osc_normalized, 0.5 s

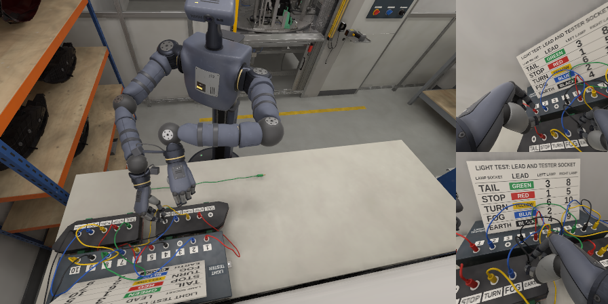R 681 106 122, -6 60 -80, 100 9 0, 1, tips 15 35 124, 16 58 126, 7 45 64, -10 43 56, -22 42 52. L 640 176 263, 19 5 -98, -65 -75 -17, 6, tips 15 -32 124, 15 -62 125, 6 -43 74, -10 -40 66, -21 -39 59. Base. Camera 841 412 908, -57 -22 -79, -43 90 6

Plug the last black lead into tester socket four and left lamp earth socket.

[0.007, -0.004, -0.071, 0.000, 0.000, 0.000, 1.00, 0.000, 0.000, 0.000, 0.000, 0.000, 0.000, 0.000, 0.000, 0.000, 0.000, 0.000, 0.000, 0.000, 0.000, 0.000, 0.000, 0.000, 0.000, 0.000, 0.000, 0.000, 0.88, 0.000, 0.000, 0.000, 0.000, 0.000, 0.000, 0.000, 0.000, 0.000, 0.000, 0.000, 0.000, 0.000, 0.000, 0.000, 0.000, 0.000, 0.000]
